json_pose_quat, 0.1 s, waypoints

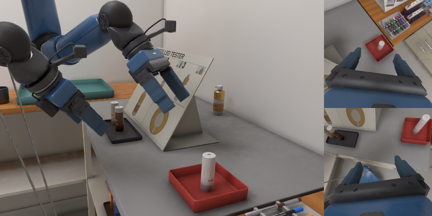R 374 -46 144, 37 52 -77, 81 -58 0, 92. L 557 3 195, 64 -12 -76, -19 -98 0, 94. Base. Camera 643 -581 351, -18 94 -29, 98 20 2
{"right": {"position": [0.374, -0.046, 0.144], "rotation": [0.155, -0.836, -0.429, -0.304], "gripper": 0.092}, "left": {"position": [0.557, 0.003, 0.195], "rotation": [0.034, 0.933, -0.087, 0.346], "gripper": 0.094}, "base": [0.000, 0.000, 0.000]}

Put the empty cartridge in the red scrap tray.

{"done": true}
